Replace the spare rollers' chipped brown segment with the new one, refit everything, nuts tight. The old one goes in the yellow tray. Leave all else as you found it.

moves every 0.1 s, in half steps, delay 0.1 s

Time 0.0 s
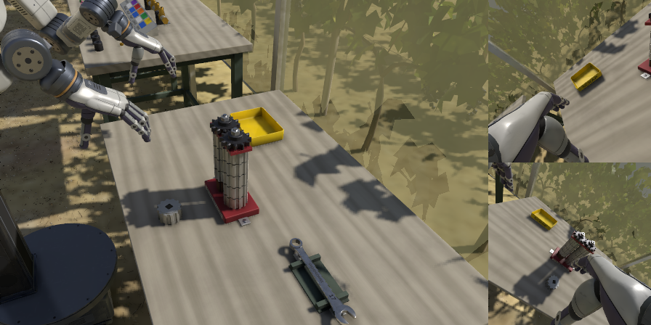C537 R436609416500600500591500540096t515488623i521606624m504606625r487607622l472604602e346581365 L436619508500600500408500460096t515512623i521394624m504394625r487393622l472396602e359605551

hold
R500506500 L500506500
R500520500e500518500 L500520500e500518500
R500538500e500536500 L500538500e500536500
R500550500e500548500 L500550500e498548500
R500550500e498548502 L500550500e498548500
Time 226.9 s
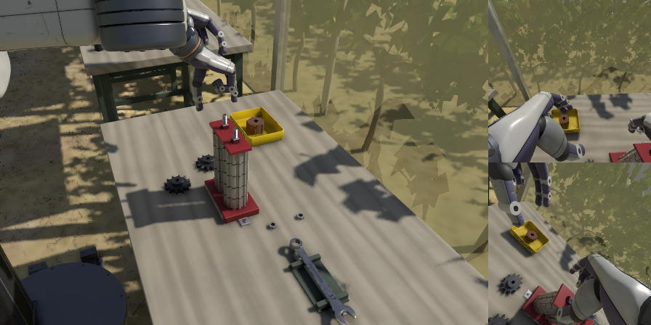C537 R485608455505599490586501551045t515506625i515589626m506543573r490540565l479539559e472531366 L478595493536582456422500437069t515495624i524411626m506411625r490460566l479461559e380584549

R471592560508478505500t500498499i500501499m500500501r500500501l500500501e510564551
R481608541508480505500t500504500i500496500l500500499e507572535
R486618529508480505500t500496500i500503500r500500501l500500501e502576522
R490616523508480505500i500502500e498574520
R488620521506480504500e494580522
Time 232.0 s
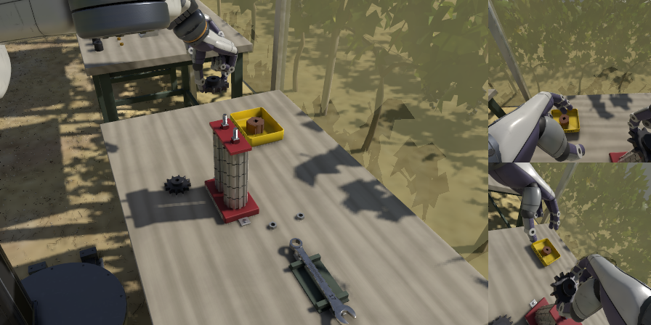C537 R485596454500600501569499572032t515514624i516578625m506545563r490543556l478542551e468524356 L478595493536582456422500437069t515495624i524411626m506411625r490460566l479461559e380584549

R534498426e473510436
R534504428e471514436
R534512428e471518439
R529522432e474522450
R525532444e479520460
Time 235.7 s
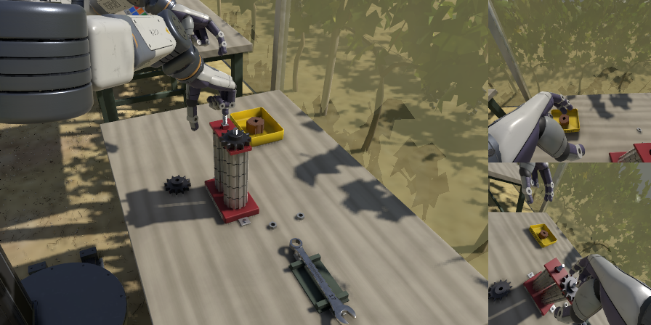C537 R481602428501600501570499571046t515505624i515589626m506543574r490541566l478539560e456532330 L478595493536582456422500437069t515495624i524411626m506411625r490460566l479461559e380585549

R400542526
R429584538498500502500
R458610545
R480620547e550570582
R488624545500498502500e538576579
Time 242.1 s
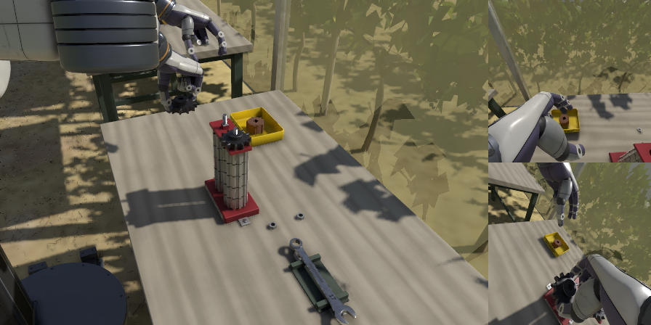C537 R468603446500600500569500572032t515513624i515577625m506544563r490542556l478541552e467529349 L478595493536582456422500437069t515495624i524411626m506411625r490460566l479461559e380584549

R573478490e487484481
R577496486e491494487
R579510486e496504494
R565520489e500512494
R541534493e506518504
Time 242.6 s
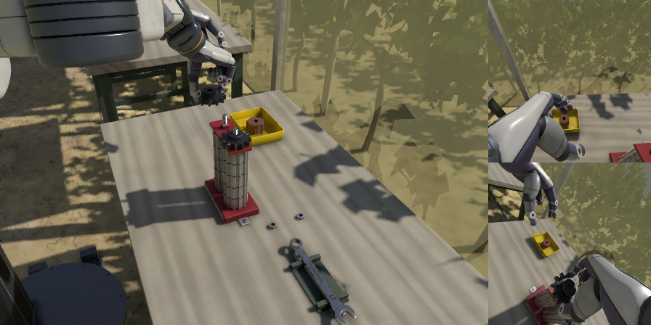C537 R485598443500600500569500573032t515513624i515577625m506544563r490542556l478541552e464527345 L478595493536582456422500437069t515495624i524411626m506411625r490460566l479461559e380584549

R520532496e506516506
R506518498e502508500
Re500502500
hold
hold
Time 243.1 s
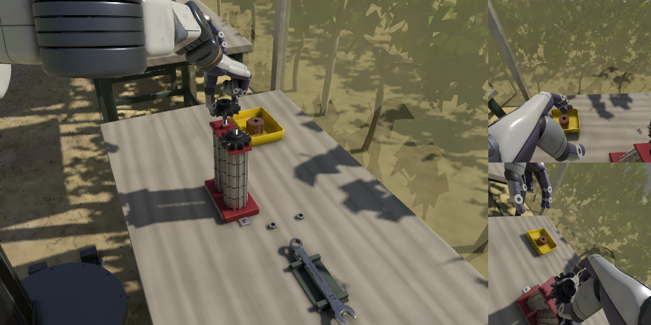C537 R491604442500600500569500573032t515513624i515577625m506544563r490542556l478541552e465529345 L478595493536582456422500437069t515495624i524411626m506411625r490460566l479461559e380584549

R498502500502500500500
R498508500
R498520500502500500500
R500530500
R500536500
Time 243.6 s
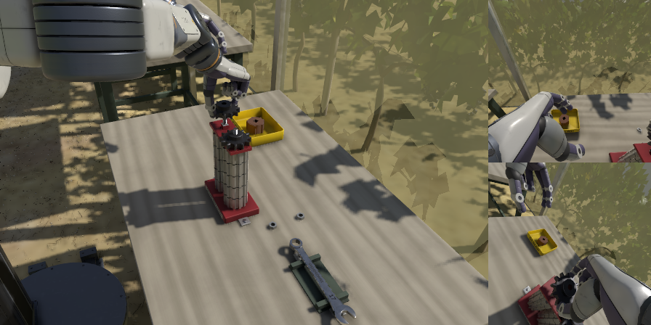C537 R491606442500600501569499573032t515513624i515577625m506544563r490542556l478541552e465531345 L478595493536582456422500437069t515495624i524411626m506411625r490460566l479461559e380584549

R500538500
R500532500
R500526500
R498514500
hold
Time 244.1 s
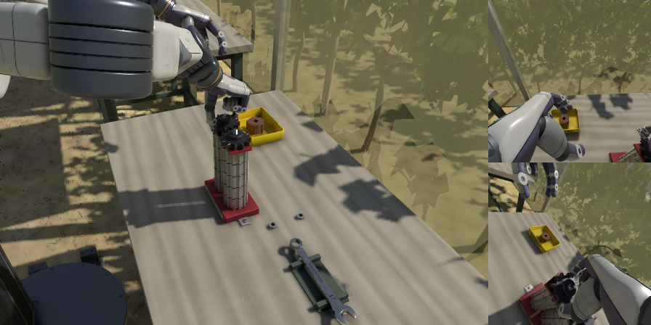C537 R491615442500600501569499573032t515513624i515577625m506544563r490542556l478541552e466536346 L478595493536582456422500437069t515495624i524411626m506411625r490460566l479461559e380584549

hold
Rt501517498m500501500r500501500l500501499
Rt501511499i501489499m500500502r500500501l500500501
R500498500t500500501i500502500m500499507r500499506l500499503
Rt500493500i500510500m500500508l501499505
R500496500t500492500i500511500m500500506l501499504
R500494500t500492500i500511500m500500505r501498504
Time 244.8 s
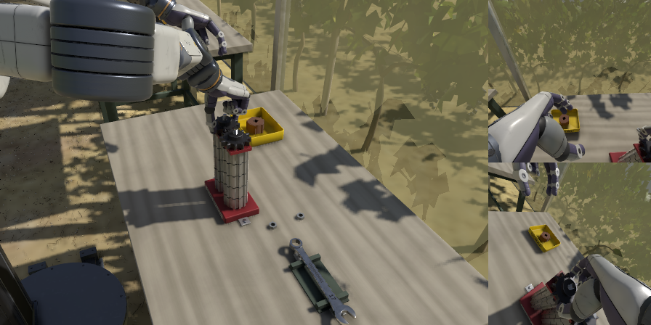C537 R491615442500600501569499573035t515511625i515580625m506544569r490541561l478540554e466536346 L478595493536582456422500437069t515495624i524411626m506411625r490460566l479461559e380584549

R500478500t500496500i500504500l500500502e498482500
R500460500t500499500r500499503l500500502e494474494
R500450500t500501500i500499500e493470493
R498454500i500499500l501499502e493476493
R500470500r500501501l500499501
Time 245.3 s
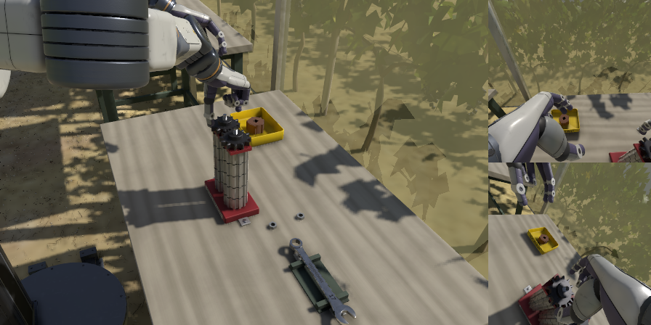C537 R491608442500600501569499572047t515504624i515589625m506544574r490539565l478540558e465532345 L478595493536582456422500437069t515495624i524411626m506411625r490460566l479461559e380584549

R500488500
Rl500500501
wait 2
Ri500501500
Rt500496500i500505500
Rt500490500i500511500
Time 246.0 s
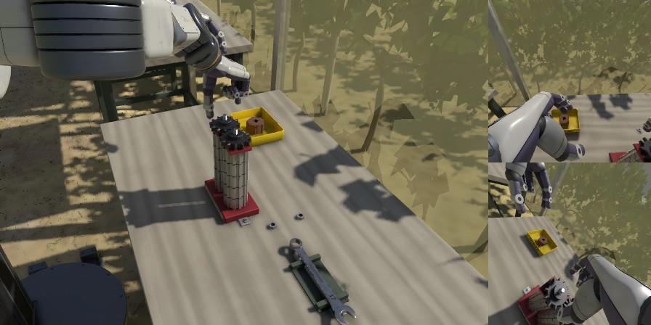C537 R491604442500600501569499573046t515505625i515589625m506544574r490540566l479539560e465530345 L478595493536582456422500437069t515495624i524411626m506411625r490460566l479461559e380584549

Rt500485499i500514499
Rt500487498i500511498
hold
hold
hold
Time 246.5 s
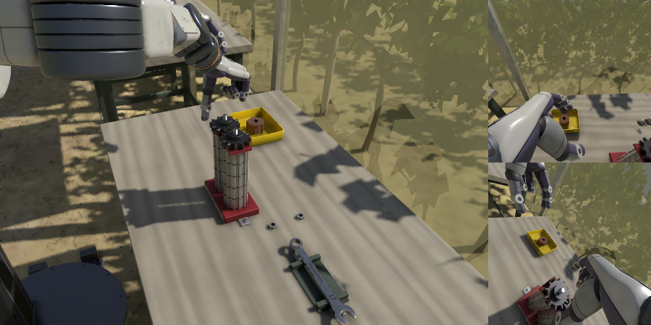C537 R491605442500600501569499573070t515489623i515605624m506544574r490540566l479539560e465530345 L478595493536582456422500437069t515495624i524411626m506411625r490460566l479461559e380584549

hold
hold
R518500481500498500500t500513502i500488502
R535500461500494500500t500517500i500483498
R549500444500492500500t500516496i500484496
R551500440500490500500t500512490i500487487
